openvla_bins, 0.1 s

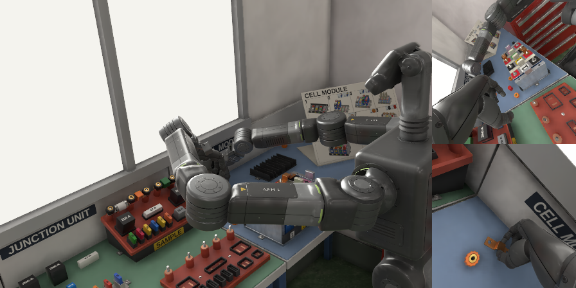R 17 155 1717, 8 91 41, -84 -16 52, 7, tips 15 31 124, 16 64 124, 7 43 67, -10 40 59, -21 39 54. L -7 115 1365, 8 91 41, -71 34 -61, 24, tips 15 -19 124, 15 -74 126, 6 -43 74, -10 -40 66, -22 -39 59. Base. Camera 1724, -8 -91 -41

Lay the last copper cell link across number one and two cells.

128 121 123 128 128 128 0 128 128 128 128 128 128 128 128 126 128 129 127 128 129 126 128 128 128 128 128 128 65 128 128 128 128 128 128 128 128 128 128 128 128 128 128 128 128 128 128
